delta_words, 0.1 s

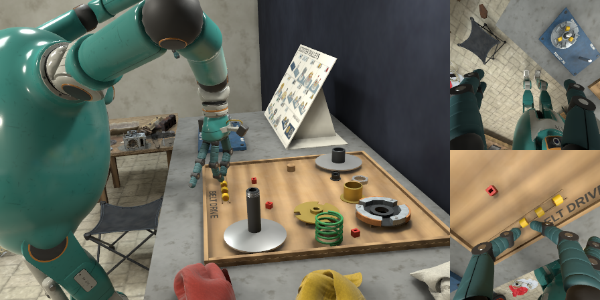R -39 392 929, 0 100 0, -49 0 -87, 58, tips 0 -15 146, 12 16 147, -12 104 128. L -223 157 1469, 0 100 0, 66 0 -75, 126, tips 0 75 145, 12 -74 147, -12 -74 147. Base. Camera 441, -2 34 94, 100 7 0

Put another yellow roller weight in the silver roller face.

R down 2 away 1 tipaway 0t500500500i500501501m500500500 L right 0 B500500500
